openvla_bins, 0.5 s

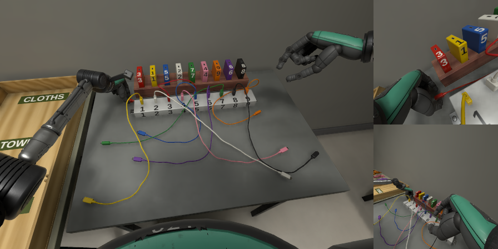R 247 -133 441, -58 51 64, -45 -85 27, 13, tips 15 27 124, 15 67 125, 6 44 74, -10 40 66, -21 39 60. L -246 -112 750, 17 57 81, 12 80 -59, 11, tips 15 -28 124, 15 -65 125, 6 -43 74, -10 -40 66, -22 -39 60. Base. Head -8 52. Camera 575, 1 -58 -82

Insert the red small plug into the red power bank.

128 128 128 128 128 128 34 128 128 128 128 128 128 128 128 128 128 128 128 128 128 128 129 135 139 128 129 129 13 128 129 129 127 127 129 128 128 128 128 128 128 128 128 128 128 128 128 128 128
